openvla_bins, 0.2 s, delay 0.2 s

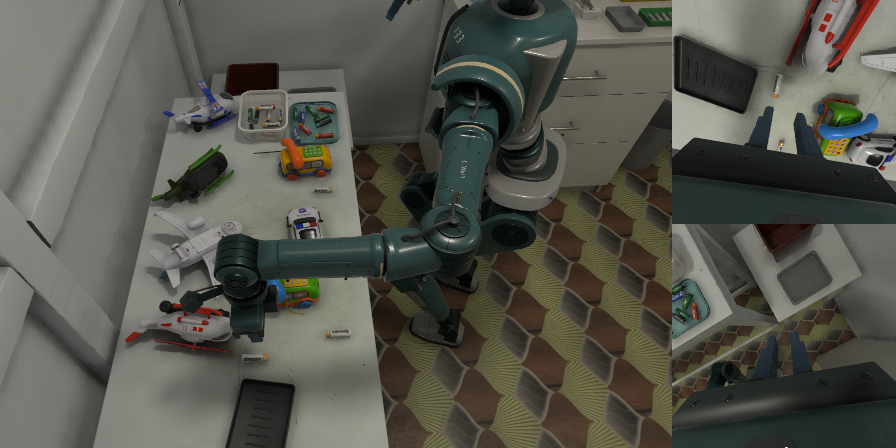R 161 -610 1353, -43 49 76, 23 -76 61, 18. L -139 179 821, -1 61 79, -6 -79 61, 30. Base. Camera 1614, 0 -62 -79

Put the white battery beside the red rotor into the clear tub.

128 128 128 128 128 128 44 128 139 137 128 128 128 63 128 128 128
